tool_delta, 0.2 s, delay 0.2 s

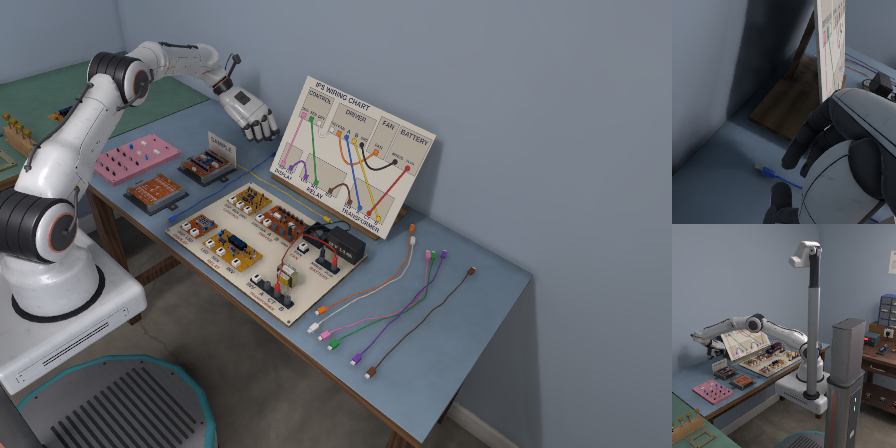R -147 841 1330, 21 96 17, 82 -8 -56, 7, tips 24 46 155, 25 87 156, 9 62 105, -14 57 94, -30 55 84. Base. Camera 1719, 7 66 74, 99 -11 0

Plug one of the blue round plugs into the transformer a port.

R500513517504500502499t500500500i500500500m500500500r500500500l500500500 B500500500
